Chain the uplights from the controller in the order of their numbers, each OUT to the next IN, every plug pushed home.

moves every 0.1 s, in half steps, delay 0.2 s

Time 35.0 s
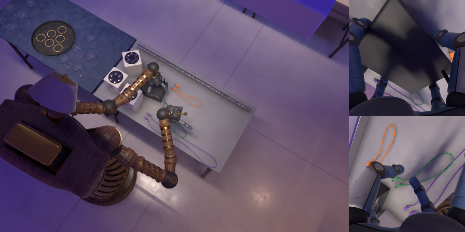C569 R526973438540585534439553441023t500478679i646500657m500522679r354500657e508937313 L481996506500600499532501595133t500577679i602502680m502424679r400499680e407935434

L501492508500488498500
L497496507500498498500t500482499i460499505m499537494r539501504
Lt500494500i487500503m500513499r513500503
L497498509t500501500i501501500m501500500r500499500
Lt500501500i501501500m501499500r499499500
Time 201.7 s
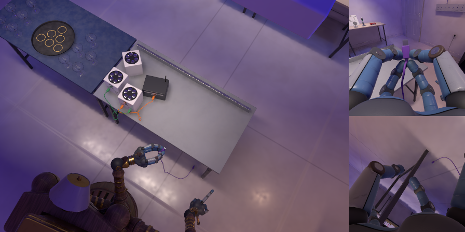C569 R583999286547582532428514568024t500478678i646500658m500522679r354500658e531936211 L497925356595504531524430433013t500520677i520496677m498487674r488500673e419999272

R496496499 L493498497
hold
L494498499
hold
hold
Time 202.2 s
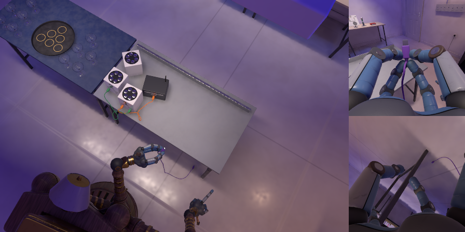C569 R583999286547582532428514568024t500478678i646500658m500522679r354500658e531936211 L497925355595504531524430433013t500520677i520496677m498487674r488500673e419999272

hold
hold
hold
hold
hold
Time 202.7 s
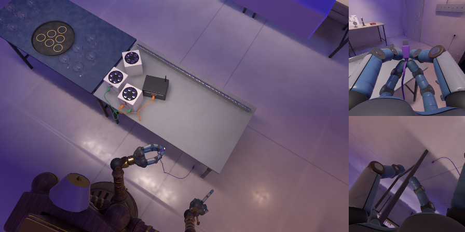C569 R583999286547582532428514568024t500478678i646500658m500522679r354500658e531936211 L497925355595504531524430433013t500520677i520496677m498487674r488500673e419999272

R498494500 L498496498
R498488500e502496502 L498490498e500492500
R498482498e502490502 L496482499e498486500
R498476498e502484500 L496476499e498478500
R498472500e502478502 L496470499e500474500
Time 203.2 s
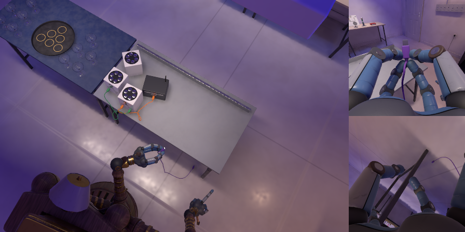C569 R583999286547582532428514568024t500478678i646500658m500522679r354500658e531934211 L497923355595504531524430433013t500520677i520496677m498487674r488500673e419999272

R500464500e502472502 L498464498e500468500
R500458498e502464502 L498460500e500462500
R498452498e500460502 L496454499e502456500
R498450500e500458502 L496450499e504454499
R498454500e500460502 L498454498e502456500
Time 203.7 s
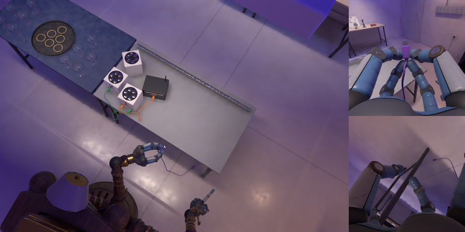C569 R583999286547582532428514568024t500478678i646500658m500522679r354500658e531924211 L497913356595504531524430433013t500520677i520496677m498487674r488500673e420993272

R498460498e502466502 L498458498e500460498
R498458498e502466502 L496458499e500460498
R500456500e502464502 L496458499e500460500
R498456500e502464502 L496458499e500462500
R498460498e502468502 L498460498e498464500
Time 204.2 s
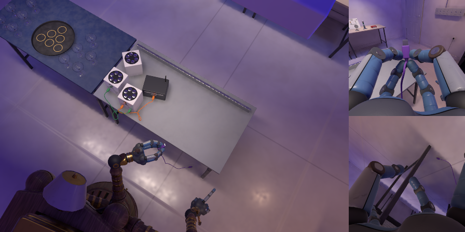C569 R583999286547582532428514568024t500478678i646500658m500522679r354500658e531912211 L497902356595504531524430433013t500520677i520496677m498487674r488500673e420981272

R498460498e502466500 L498460498e498462500
R498456498e502464502 L496458499e500460500
R498458500e502464502 L496458499e500460500
R498456500e502464502 L496456499e500460500
R498458500e502464500 L496458499e500460500
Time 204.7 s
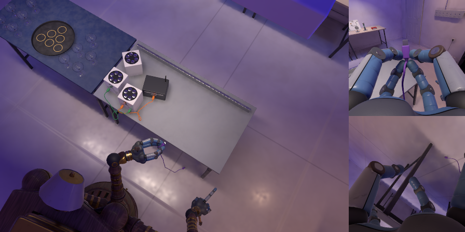C569 R583999286547582532428514568024t500478678i646500658m500522679r354500658e531901211 L497891356595504531524430433013t500520677i520496677m498487674r488500673e420970272

R500458498e502466500 L496458499e500462500
R498460498e502466502 L498460498e500462500
R498458498e502466502 L498460498e500462500
R498460500e502466502 L496460499e500462500
R498458500e502466502 L496458499e500462500
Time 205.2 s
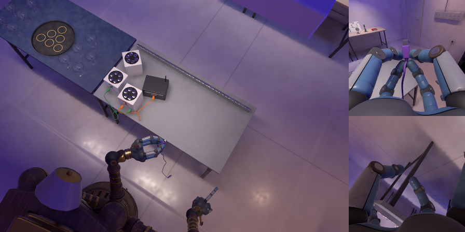C569 R583999286547582532428514568024t500478678i646500658m500522679r354500658e531890211 L497880356595504531524430433013t500520677i520496677m498487674r488500673e420959272

R498458498e502466502 L496458499e500462500
R498458498e502466502 L496460499e500462500
R498464498e502470502 L496464499e498466500
R498462500e502470502 L496462499e498466500
R498456500e502464500 L496458499e500460500
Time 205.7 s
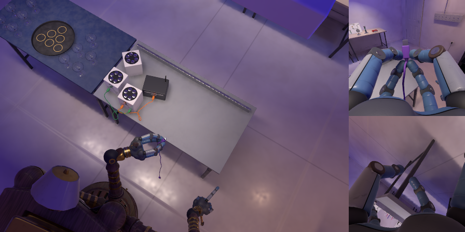C569 R583999286547582532428514568024t500478678i646500658m500522679r354500658e531880211 L497869356595504531524430433013t500520677i520496677m498487674r488500673e420949272

R498456498e502464502 L496456499e500460498
R498460498e502466502 L496460499e498462500
R498458498e502466502 L496458499e500462500
R498458500e502466502 L498458498e500462500
R498458500e502466502 L498458498e500460500
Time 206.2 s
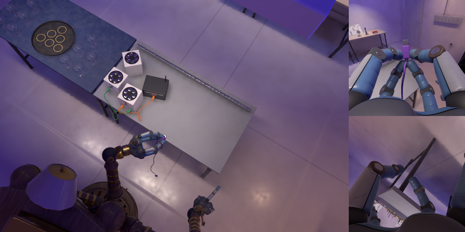C569 R583999286547582532428514568024t500478678i646500658m500522679r354500658e531869211 L497858356595504531524430433013t500520677i520496677m498487674r488500673e420938272

R498456498e502464502 L496458499e500460498
R498456498e502464502 L496458499e500460498
R498458498e502466502 L495458497e500462500
R498460500e502468502 L495458497e500462500
R498460498e502468502 L496460499e500464500
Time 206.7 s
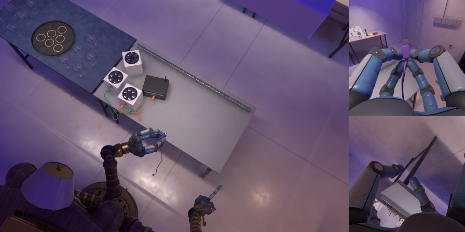C569 R583999286547582532428514568024t500478678i646500658m500522679r354500658e531858211 L497847355595504531524430433013t500520677i520496677m498487674r488500673e420927272

R498462498e502468502 L496462499e498466500
R496460499e502466502 L496460499e498462500
R496456501e502462502 L496456499e500458500
R498456500e502464502 L496458499e500460500
R498458498e502466502 L496460499e500462500
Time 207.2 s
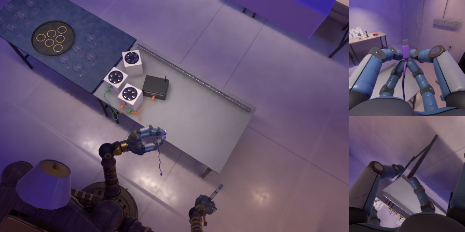C569 R583994286547582532428514568024t500478678i646500658m500522679r354500658e531847211 L497836355595504531524430433013t500520677i520496677m498487674r488500673e420916272

R498462498e502468502 L496462499e498464500
R498466498e504474501 L496466499e496468501
R498472498e504480501 L496472499e494476501
R498478498e504486501 L496480499e498480500
R496486501e502494502 L496486499e500488500
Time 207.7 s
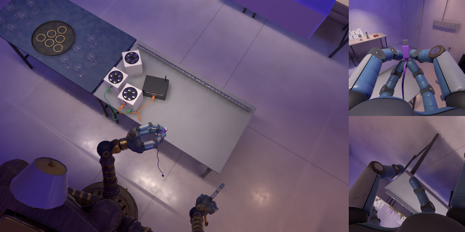C569 R583985286547582532428514568024t500478678i646500658m500522679r354500658e531838211 L497827356595504531524430433013t500520677i520496677m498487674r488500673e419907272

R496492501e503498504
hold
hold
hold
hold
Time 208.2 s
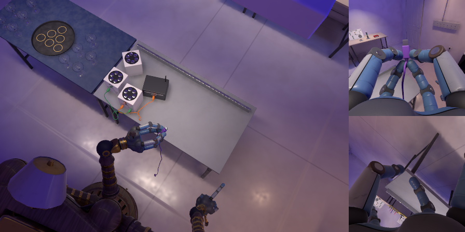C569 R583983286547582532428514568024t500478678i646500658m500522679r354500658e531836212 L497826356595504531524430433013t500520677i520496677m498487674r488500673e419905272

R498496498
hold
hold
hold
hold
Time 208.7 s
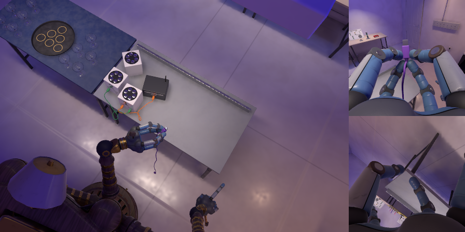C569 R583983286547582532428514568024t500478678i646500658m500522679r354500658e531836211 L497825356595504531524430433013t500520677i520496677m498487674r488500673e419905272

hold
hold
hold
hold
hold
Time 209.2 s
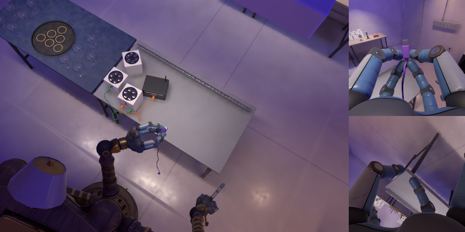C569 R583983286547582532428514568024t500478678i646500658m500522679r354500658e531836211 L497825356595504531524430433013t500520677i520496677m498487674r488500673e419905272

hold
hold
hold
hold
hold
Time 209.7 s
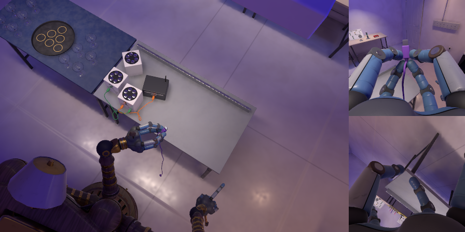C569 R583983286547582532428514568024t500478678i646500658m500522679r354500658e531836211 L497825356595504531524430433013t500520677i520496677m498487674r488500673e419905272

hold
hold
hold
hold
hold
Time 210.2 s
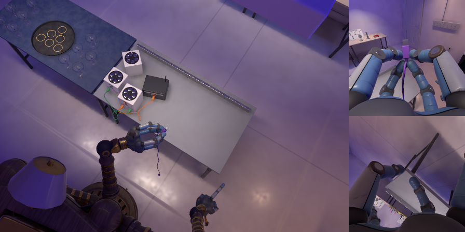C569 R583983286547582532428514568024t500478678i646500658m500522679r354500658e531836211 L497825356595504531524430433013t500520677i520496677m498487674r488500673e419905272

hold
hold
hold
hold
hold
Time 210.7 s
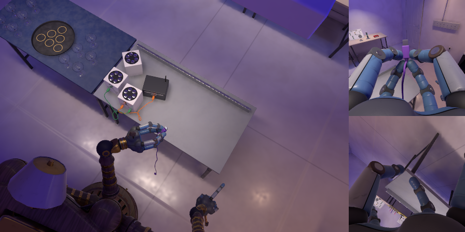C569 R583983286547582532428514568024t500478678i646500658m500522679r354500658e531836211 L497825356595504531524430433013t500520677i520496677m498487674r488500673e419905272

hold
hold
hold
hold
hold
